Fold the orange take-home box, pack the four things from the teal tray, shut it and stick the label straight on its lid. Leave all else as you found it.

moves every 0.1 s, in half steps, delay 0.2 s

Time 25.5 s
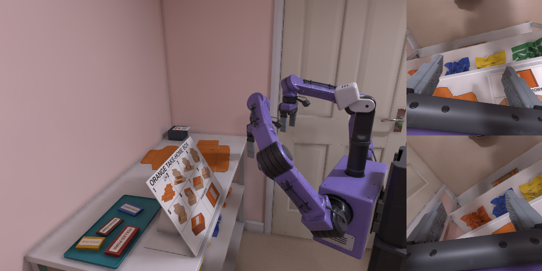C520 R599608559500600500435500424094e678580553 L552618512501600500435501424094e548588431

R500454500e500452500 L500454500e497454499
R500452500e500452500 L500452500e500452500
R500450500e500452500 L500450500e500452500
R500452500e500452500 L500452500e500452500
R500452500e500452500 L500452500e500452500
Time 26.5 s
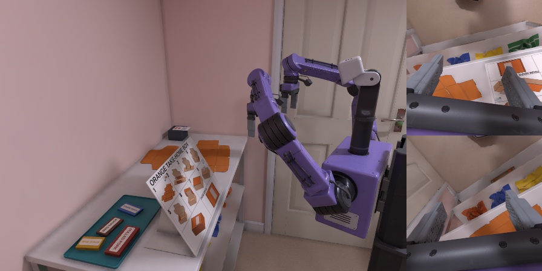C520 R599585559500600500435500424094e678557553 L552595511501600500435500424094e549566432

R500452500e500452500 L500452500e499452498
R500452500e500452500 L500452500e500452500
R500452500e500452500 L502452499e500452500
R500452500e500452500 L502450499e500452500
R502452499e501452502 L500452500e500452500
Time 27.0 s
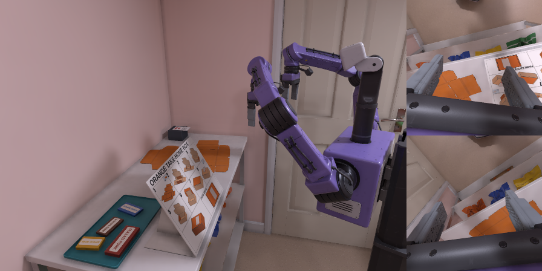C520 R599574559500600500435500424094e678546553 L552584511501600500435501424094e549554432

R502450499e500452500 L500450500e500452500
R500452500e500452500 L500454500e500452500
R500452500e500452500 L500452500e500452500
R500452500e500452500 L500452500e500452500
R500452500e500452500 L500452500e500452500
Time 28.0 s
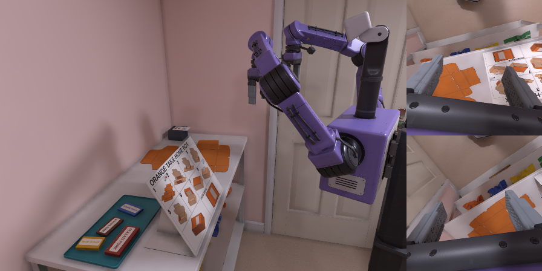C520 R599551559500600500435500424094e678524553 L552561511501600500435500424094e549532432

R500454500e500452500 L500454500e499452498
R500452500e500452500 L500452500e499452498
R500454500e501452502 L500454500e497454499
R499458498e503454505 L500460500e496456497
R499468498e504460507 L502468499e494460497
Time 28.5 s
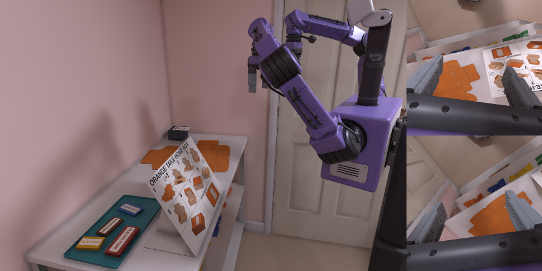C520 R599540559500600500435500424094e678512553 L552550512501600500435500424094e549520432

R500476500e503470505 L501476497e496470497
R501484502e503482501 L499484498e499482498
hold
hold
hold
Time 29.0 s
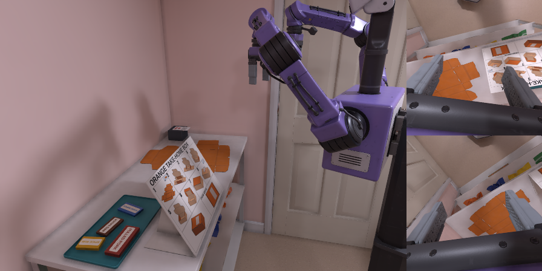C520 R599533559500600500435500424094e678504554 L552543511501600500435500424094e548512431

E499502
E494518
E485548
E474581
E466606
E463613
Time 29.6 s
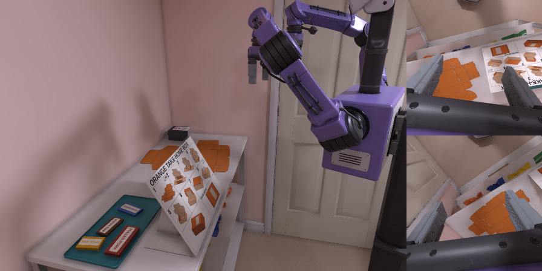C520 R599532559500600500435500424094e678504554 L552543511501600500435500424094e548512431

E467601
E477572
hold
hold
hold
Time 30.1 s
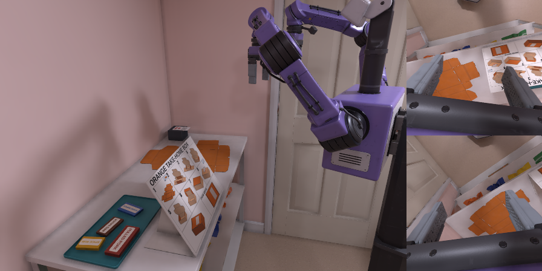C520 R599532559500600500435500424094e678504554 L552543511501600500435500424094e548512431

hold
hold
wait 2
B503500497
B512500490
R498500501 L500500503 B524500481
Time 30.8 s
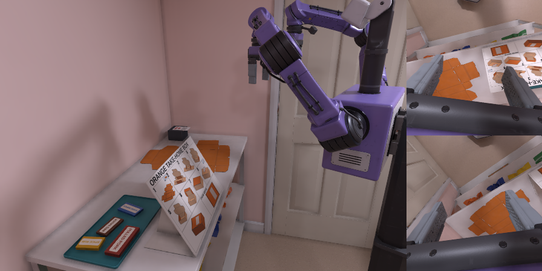C520 R599532559500600500435500424094e678504554 L552543511501600500435500424094e548512431

B535499471
B545498462
R496504513 B554498455
B561497452
L502500504 B565497448
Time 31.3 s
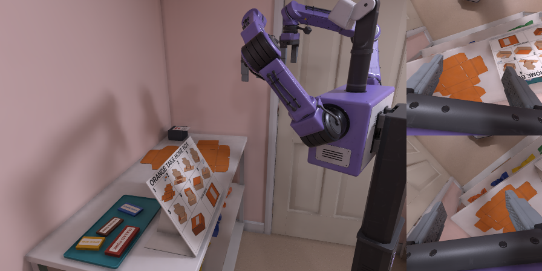C520 R597532571500600500429500430094e676504560 L546542528500600501429501430094e535512449

B566497447
B565497447
B563497448
R503500499 B558497452
B551498458
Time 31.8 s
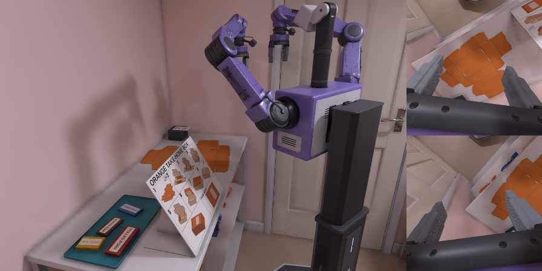C520 R594532604500600500417500445094e670504578 L536543572501600500417501445094e511512496

B542498467
B532499475
B520499484
R501496489 L501496489 B509499495
B502500505
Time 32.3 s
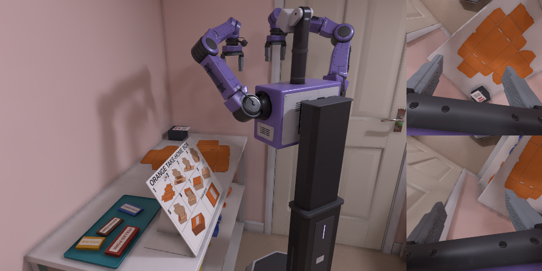C520 R598533629500600500409500458094e669504591 L535543606501600499409500458094e499512533

B499500517
B499500529
R496500500 L496500500 B500500540
B500500550
L495502502 B500500560
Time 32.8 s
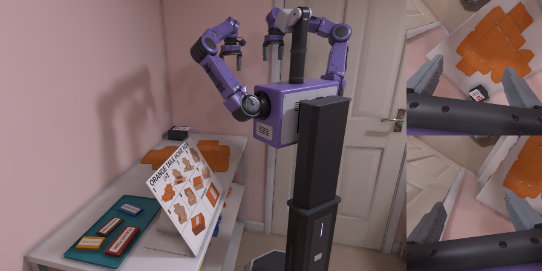C520 R593532629500600500411500454094e665504595 L532542603500600500411500454094e498512531

R497500498 L498500496 B500500568
B500500573
B500500576
B500500578
B500500578
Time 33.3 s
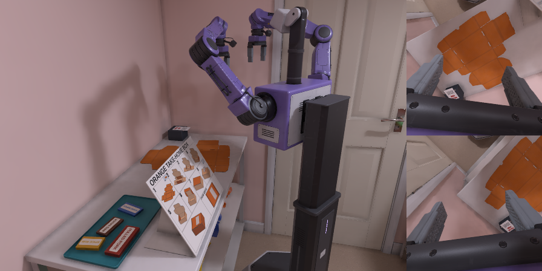C520 R569532625500600500424500435094e647503608 L515543586501600500424500436094e499512507

B500500576
B500500572
B500500567
B500500559
B500500549
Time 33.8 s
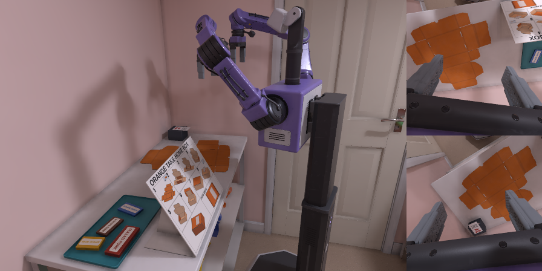C520 R542532612500600500445500417094e622503617 L501543559501600500445501417094e508512479

B500500538
R502500504 L502500504 B500500527
B500500516
R503500503 L502500504
R503500503
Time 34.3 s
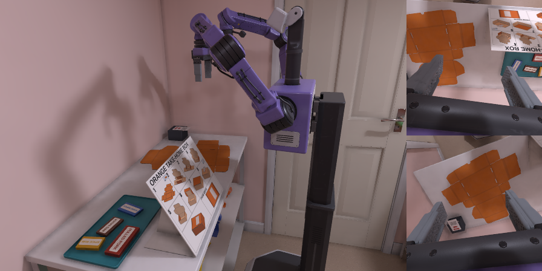C520 R528532600500600500460500408094e606503619 L497543541501600500460501408094e517512464

hold
hold
hold
hold
hold
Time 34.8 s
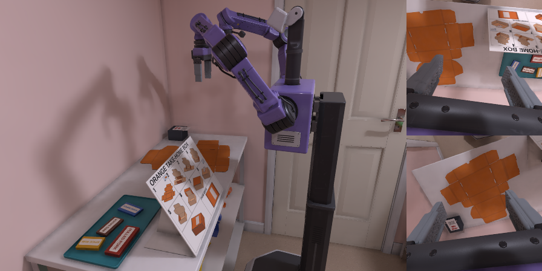C520 R528532600500600500461500408094e605503619 L497543541500600500461500408094e517512463

R493504503
R480512509498498501500
R462524514496496502500
R445536519495494504500e459520526
R429548528493492505500e448528536
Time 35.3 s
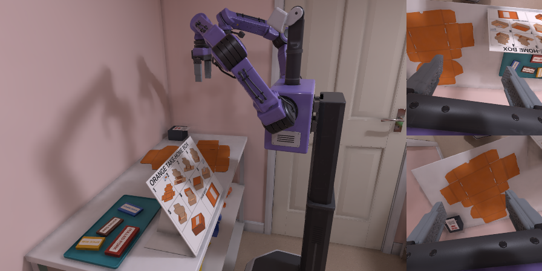C520 R526533600500600500461500408094e604504620 L497542541500600500461500408094e517512463

R416562537492490508500e439538541
R404576544493490509500e431546543
R395592550492490512500e428558546
R389608557493490514500e427570549
R388626564494490516500e430582550
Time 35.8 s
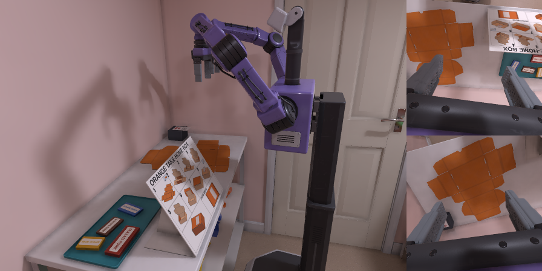C520 R509545607496600494467493406094e591511627 L497543541500600500461500408094e517512463

R391642571496490517500e434592548
R399656579498492516500e442600547
R412666584501492517500e449606544
R426672586503492516500e460608539
R443674586506492515500e470606532
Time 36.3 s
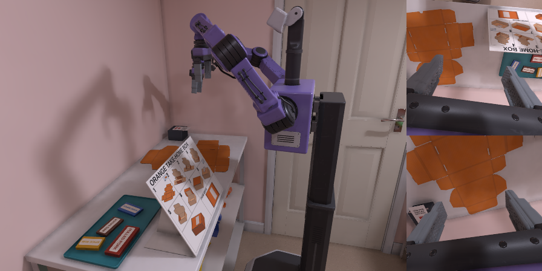C520 R484575622487599489476486404094e574530638 L497543541500600500461500408094e517512463

R460670583510494513500e480604528
R475664578511494510500e492598523
R490650572513494510500e498590520
R499634564512494508500e502574514
R508610553511494506500e506562513
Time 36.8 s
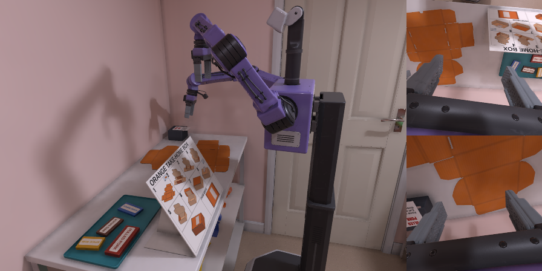C520 R471615641479597492483488402094e567554644 L497543541500600500461500408094e517512463

R509588542510496502500e508550508
R510560528507496501500
R505534515
R502512506503500501500
hold
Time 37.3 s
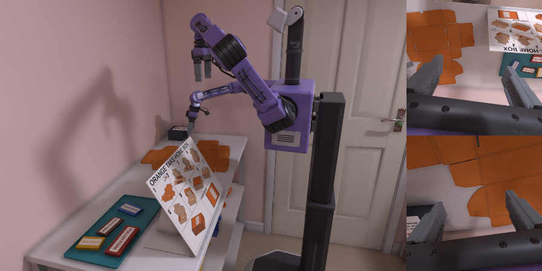C520 R472640653476597499488496401094e567568646 L497543541500600500461500408094e517512463

hold
hold
hold
hold
L496502502501498502500
L490504502500494504500
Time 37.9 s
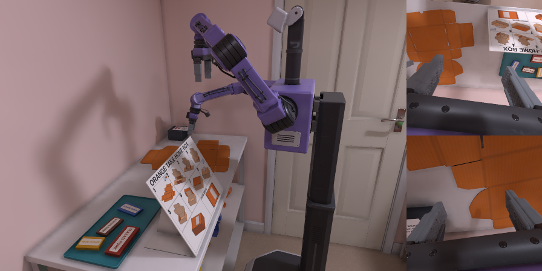C520 R473641654476597500488497401094e567569647 L497543541501600500461500408094e517512463

L482508503500490509500
L473512507499486513500
L464516511499482518500
L452518514500476524500
L444520516501472528500
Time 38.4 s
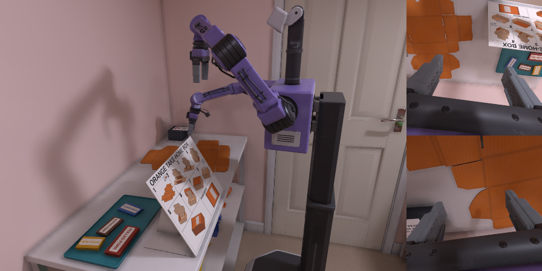C520 R473641654476597500488497401094e567569647 L493544542494600500467498406094e517512464

L436520519505468533500
L431520521507466536500
R500500500 L423518524511466541500
L419516530515466544500
L417514536521466548500
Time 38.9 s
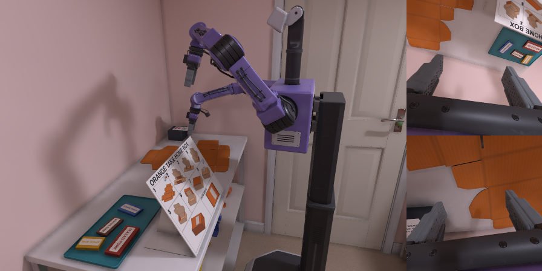C520 R473641654476597500488497401094e567569647 L478549546470595498493495400094e516512467

L417510540526468550500e496504521
L418506546530472550500e497502523
L423500555535476550500e496504526
L431498562541482550500e492506527
L441496571547488547500e491508526
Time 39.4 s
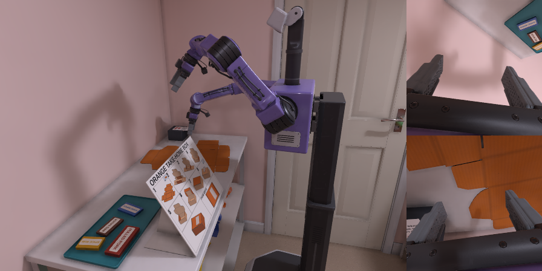C520 R473641654476597500488497401094e567569647 L459552555437578501517516403094e514513472

L452498582551496543500e492508527
L465500591553506538500e493508529
L481506597555514531500e493510529
L500512605556524524500e492512527
L517518610555532516500e492512527
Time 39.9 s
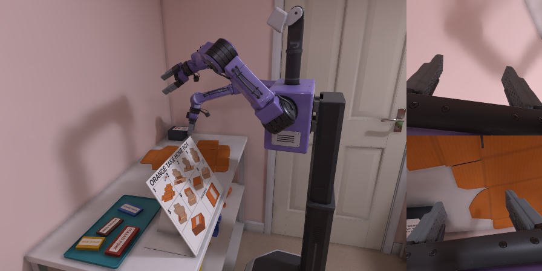C520 R473641654476597500488497401094e567569647 L447552573415548521511556418094e513515480

L534522618553542506500e493514529
L550520625548554499500e490514528
L568516627538566492500e490516526
L580516620526572489500e491516524
L590524603513574486500e490518522
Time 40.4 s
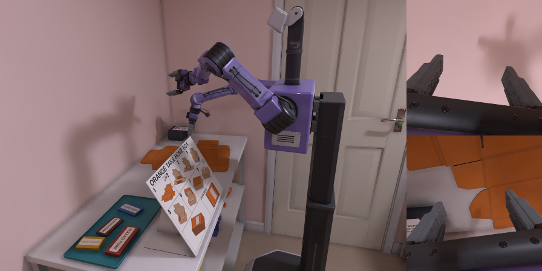C520 R473641654476597500488497401094e567569647 L453556600425525561486585449094e511518487

L591538580497572484500e489520520
L589558555483566481500e488520518
L583576530472558480500
L570592507461548480500e488520518
L555600485453538481500e491520519
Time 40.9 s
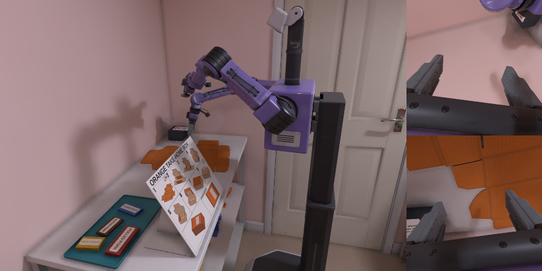C520 R473641654476597500488497401094e567569647 L473564621472530591474589463094e509521493

L535606465443528485500e493518518
L517606449441518489500e493518518
L499598437439510494500e495516518
L484590428438502498500e497516519
L471578423440496502500e497514519
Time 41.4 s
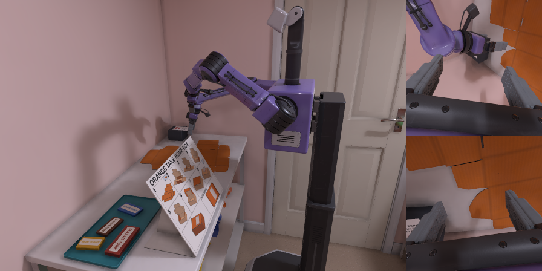C520 R473641654476597500488497401094e567569647 L483588615499567575473572436094e507526497

L462566423444490507500e498512516
L459552424450486511500e497512514
L456540428454484514500e499510513
L454528433459484516500e499510513
L457520440465484515500e500508511
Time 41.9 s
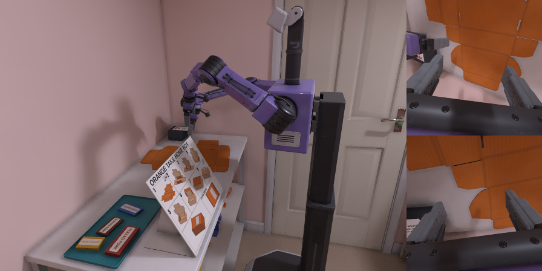C520 R473641654476597500488497401094e567569647 L475604597493592538475536410094e506529501

L462514447471486515500e500508509
L467508458475488513500e501506508
L472504466481490511500e500504509
L481500476486492508500e501502506
L489500485492496506500e501502502
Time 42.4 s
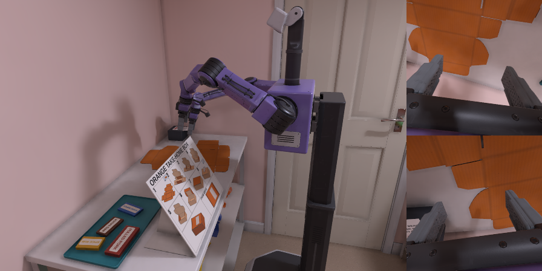C520 R473641654476597500488497401094e568569647 L465609585480597512484509402094e506531503

L495500493
L499500498
hold
hold
R500524500 L502532499
R502552499499500498500 L502566499
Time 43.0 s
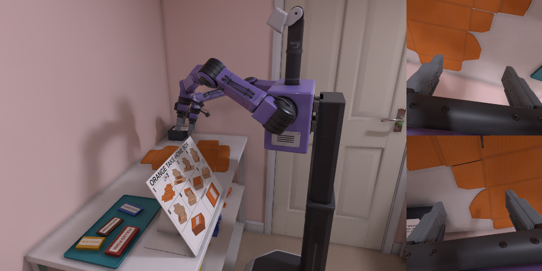C520 R473641654476597500488497401094e567569647 L463609582476597507486503401094e506532503

R502580499 L500600500499500498500
R501592502500500496500 L498612501e481552521
R501588502500500496500 L498622501501500497500
R500576500 L502622499501500497500
R501554497 L502622499
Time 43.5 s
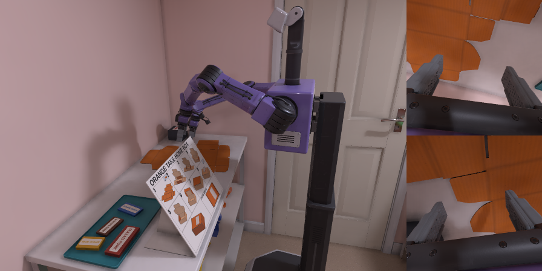C520 R473656654478598499488497401094e565575644 L463627582477597506486503401094e504538507

R502538499500500500500 L502620499499500498500e491574526
R502528499 L503616501e493578525
R501522502 L503608501e496576521
R500516500e500516496 L501584502502500499500
L500560500
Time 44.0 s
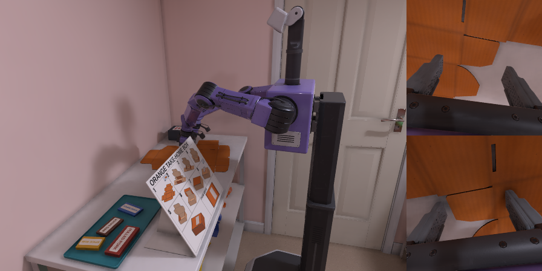C520 R473667654479598499488496401094e561582640 L464656582480598505487503401094e501555513

L498540501
L499532503
L498518501
hold
hold
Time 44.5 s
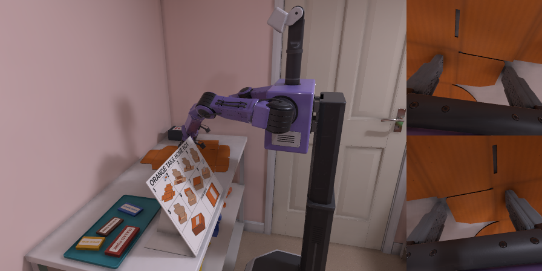C520 R473668654479598500488497401094e561583640 L464668582480598506487504401094e501565516

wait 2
R498504494 L499502507
R496504491 L497502512502500499500
R494504485 L496502517
R495504485 L498500516
R496500486502500499500 L501498513496500502500
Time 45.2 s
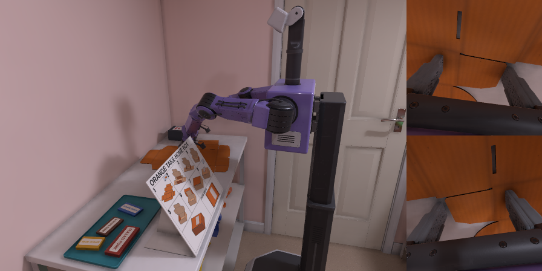C520 R473668653479598500488497401094e561583639 L464668583480598506487503401094e502566516

R496496486506502499500 L501494513492498501500
R496492486511502500500 L501490513490498502500
R496488486513502499500 L504488514490498502500
R504488485508504499500 L506486513494500501500
R513488484500506500500 L508486514498504501500
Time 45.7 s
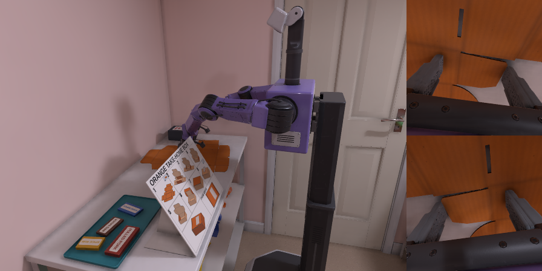C520 R473667653480598506486504401094e561581640 L463667584479598499488496401094e504569519

R530492483496510500500 L513490514504510500500
R543494484494514501500 L517492514506514499500
R559496481494520501500 L522494516506518498500
R572496480494524501500e558474543 L525496518504522498500
R582496478494526501500e562478543 L530496520504526498500
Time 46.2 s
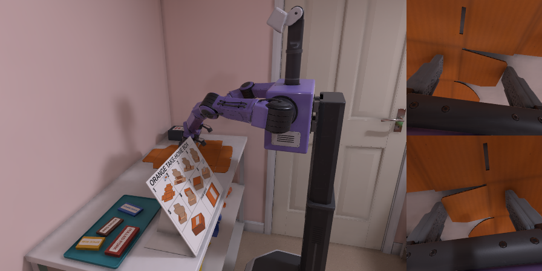C520 R479665652481598511479507402094e564576644 L465665585478598497481493402094e505567521

R588498477494528501500e565478539 L534496522506528498500
R589498474494530501500e565476535 L538496523506530498500
R588496473494530501500e566480532 L538496523506530498500
R586496472494528501500 L538498523506528498500
R581496471494526501500 L538498523505526496500
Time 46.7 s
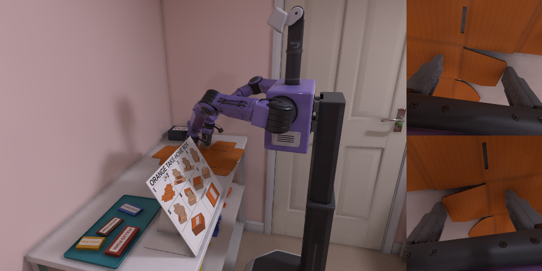C520 R499664650483597515459506409094e579570653 L471664587478598502460493409094e504564520

R571496474494524502500 L538498523505522496500
R559498475494522502500 L536496522505518496500
R543498479494516502500 L529498518505514496500
R527494482494510502486 L524496516507510495486
R511482484491504504500 L519484514509506492500e488492481
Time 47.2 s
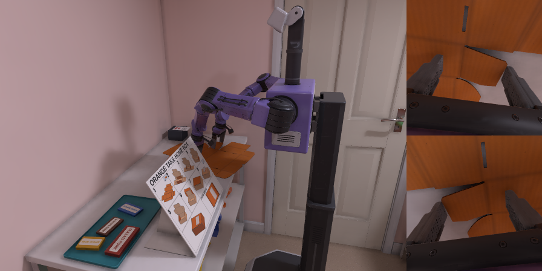C520 R516663646485597517442505418094e592566658 L477662590479598507443493418094e505561520

R497466484486502508469 L517468514513504490466e482484473
R489460479486500508500 L522466521514502487500
R480470469484500509477 L528478529514502487478
R481482476489500505500 L523486527
R481496471490500502483 L526498530507500491483
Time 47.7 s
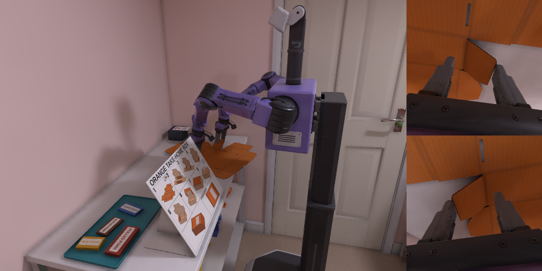C520 R519654645483597515441502420048e599564659 L478654591481597511439497420047e503557516

R477500473e484504498 L525502533
R477510471492500501495 L524510531503500492495
R473514468486500504500 L526514535505500487500
R472522464477498503500 L529520537508502479500
R472534466471498504500 L529530537511504471500
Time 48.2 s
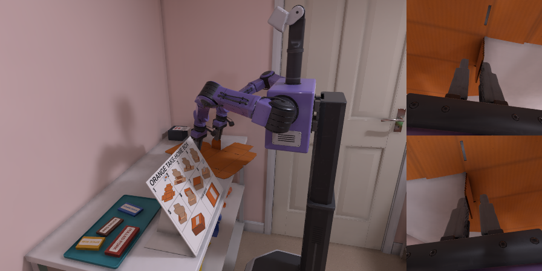C520 R514650638482598510441497419020e597563659 L484650598485598515439503421020e504555518

R476544469464496502500 L527540536512506467500
R482556479462496503500 L519552529513504464500
R486562488462498503500 L511558521514502466500
R486548493471500504500 L506548515510500472500
R492540492478500501500 L505542507507500480500
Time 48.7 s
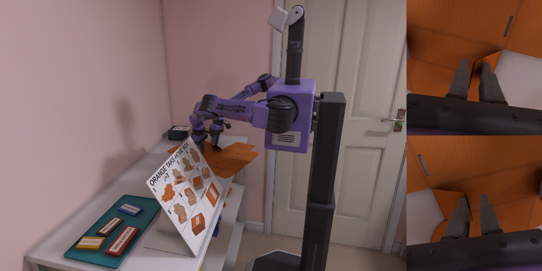C520 R509658630480597485443476421020e593567658 L489658605509597524440524423020e503567519

R495534493 L503544501502502488500
R494528496 L501538502
R495518498 L498526501
R497510499
Re500508500
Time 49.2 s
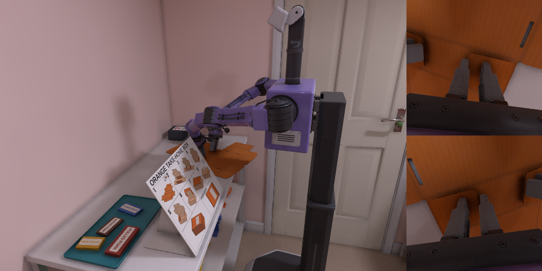C520 R507665629479594473444466425020e590572657 L491666607521594527443534425020e506580520

hold
hold
hold
R497508497 L497506499500498500500 B500500499
R494508496497498499500 L497506497 B500500497
R493508494 L494506496 B500500494
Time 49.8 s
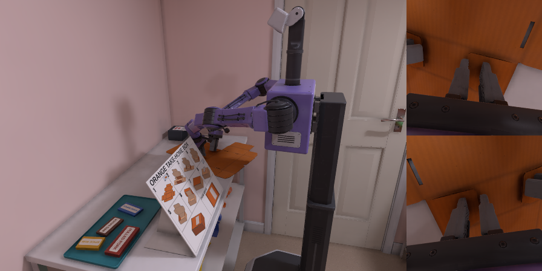C520 R507665629479594473444466425020e590573657 L491666607521594527443534425020e506581520

R493508494 L494506496 B500500490
R492508492500498500500 L493506494500498500500 B500500487
R492510493 L493506494502496499500 B500500485
R488510488500496500500 L490506489 B500500484
R482510484499494498500 L485506483500494500500 B500500482
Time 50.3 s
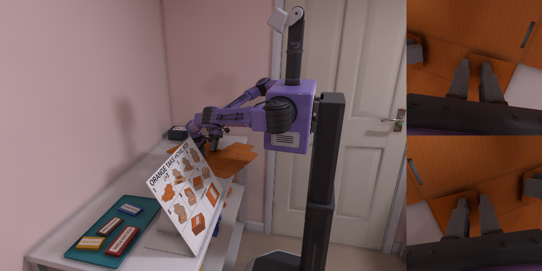C520 R508665630479594473443466426020e592573657 L491666608521594527442534426020e504580521

R477508480499492498500 L482506478500494500500 B500500480
R473508478499492498500 L478506475499492498500e480494470 B500500479
R472510476500492500500e469512489 L477506474501492497500e476498467 B500500478
R469510473500490500500 L475506471501492497500e476494468 B500500477
R468510472500490500500 L475506468500492500500e476488465 B500500476
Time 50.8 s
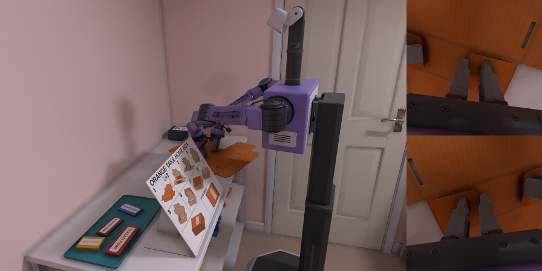C520 R510665632478594473441466427020e595573656 L493666611521594526441534427020e500578523

R467510471499490498500 L473506467500490500500 B500500476
R465508470499490498500 L472506466500490500500 B500500476
R464508471499490498500 L470506465502490499500 B500500477
R463510470502490499500 L471506464502490499500 B500500477
R464510469502490499500 L471506464499490498500 B500500478
